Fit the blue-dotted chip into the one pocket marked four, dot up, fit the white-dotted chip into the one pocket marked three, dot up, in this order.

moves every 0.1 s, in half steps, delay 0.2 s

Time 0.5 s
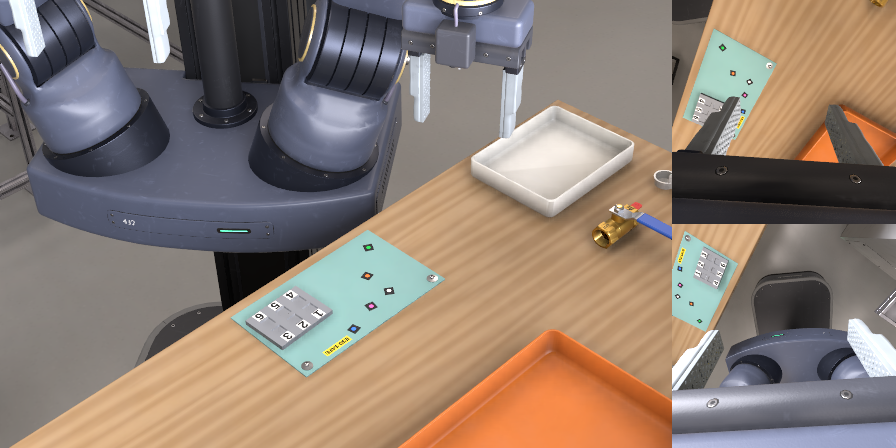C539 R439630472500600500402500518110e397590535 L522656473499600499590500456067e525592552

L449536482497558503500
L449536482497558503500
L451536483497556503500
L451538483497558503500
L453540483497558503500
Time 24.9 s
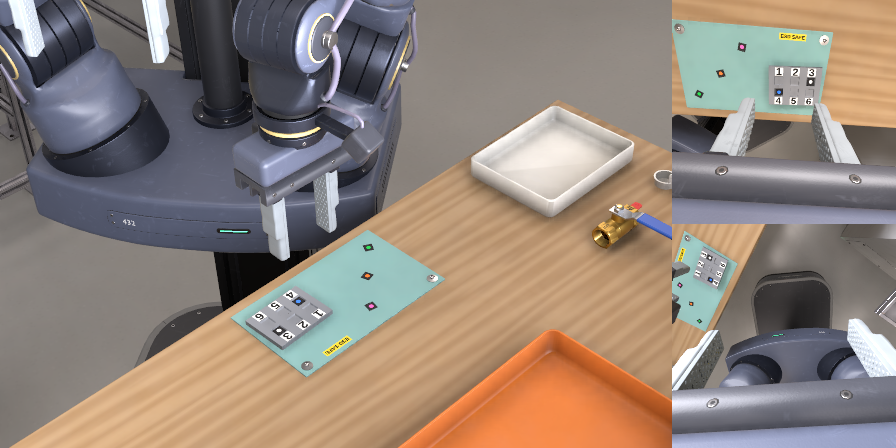C539 R439630472500600500402500518110e397590535 L483677458500600500426500433050e522592522

hold
hold
hold
hold
hold
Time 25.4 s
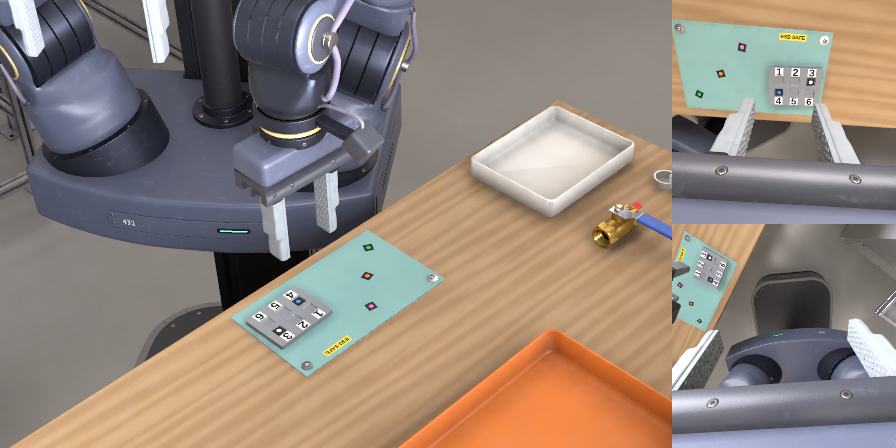C539 R439630472500600500402500518110e397590535 L483677458500600500426500433050e522592522

done
